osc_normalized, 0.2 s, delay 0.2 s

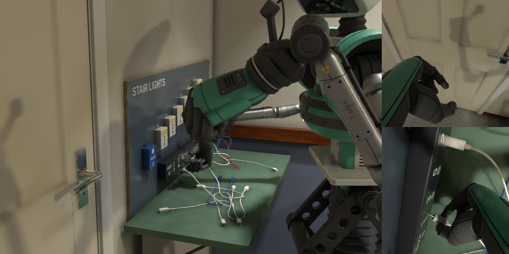R 446 -402 881, 66 61 -43, -11 -49 -86, 2, tips 15 35 124, 16 59 125, 6 45 65, -10 42 57, -22 41 52. L 338 422 1219, 15 -56 -81, -96 -27 1, 14, tips 15 -26 124, 15 -67 125, 6 -43 74, -10 -41 66, -21 -39 60. Base. Camera 317 1119 1389, 7 -97 -23, -100 -7 1

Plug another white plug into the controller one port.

[-0.018, 0.008, -0.001, 0.000, 0.000, 0.000, 1.00, 0.000, 0.000, 0.000, 0.000, 0.000, 0.000, 0.000, 0.000, 0.000, 0.000, 0.000, 0.000, 0.000, 0.000, 0.000, 0.000, 0.000, 0.000, 0.000, 0.000, 0.000, 0.70, 0.000, 0.000, 0.000, 0.000, 0.000, 0.000, 0.000, 0.000, 0.000, 0.000, 0.000, 0.000, 0.000, 0.000, 0.000, 0.000, 0.000, 0.000]
